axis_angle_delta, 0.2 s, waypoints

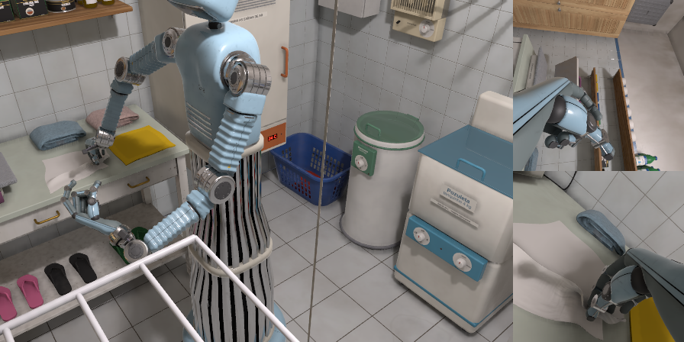R 263 -659 877, 0 1 -100, 3 -100 -1, 0, tips 16 69 127, 21 83 124, 6 85 125, -11 90 122, -28 93 106. L 479 12 1216, -45 -54 71, -77 64 0, 26, tips 17 -54 128, 16 -123 127, 7 -70 82, -9 -63 72, -20 -61 63. Camera 739 1179 1996, -49 -67 -56, -80 60 -1

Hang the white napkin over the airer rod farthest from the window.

right position: -0.1 0.1 4.3; rotation: 0.03 0.45 0.89 0.8; thumb: 0.1 1.2 -0.2; index: 0.0 -0.6 -0.2; middle: 0.0 -0.1 0.0; ring: 0.0 0.1 0.0; little: 0.0 0.0 0.0
left position: 0.0 0.2 4.1; rotation: 0.91 0.26 0.33 0.1; gripper: 2.5; thumb: -0.1 -0.1 -0.1; index: 0.0 0.0 0.0; middle: 0.0 0.1 0.0; ring: 0.0 0.0 -0.1; little: 0.1 0.0 0.0
